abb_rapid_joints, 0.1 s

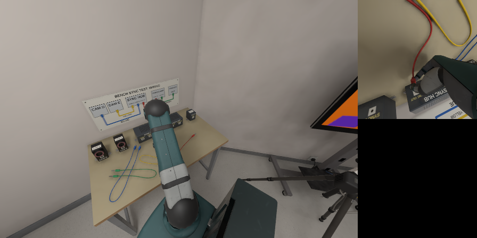R joints 33 46 120 -31 -128, 512 -332 47, 44 -84 -31, 40 49 -77, 3, tips 15 33 124, 16 56 125, 6 45 63. Torso joints 635. Base. Head -53 39. Camera -8 105 817, 46 -62 -63, -80 -60 0
MoveAbsJ [32.6,46.5,120.3,-31.4,-128.0], vmax, fine, tool0;
g_MoveTo 2.8;
Set_thumb [14.8,32.9,123.7];
Set_index [16.0,55.9,125.2];
Set_middle [6.5,45.4,62.5];
Set_torso [634.7];
Set_base [0.0,0.0,0.0];
Set_head [-53.0,39.4];

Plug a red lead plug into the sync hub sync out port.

MoveAbsJ [30.8,46.9,120.2,-31.0,-132.0], vmax, fine, tool0;
g_MoveTo 0.0;
Set_thumb [16.3,48.0,118.8];
Set_index [18.3,42.0,119.7];
Set_middle [6.4,45.4,63.1];
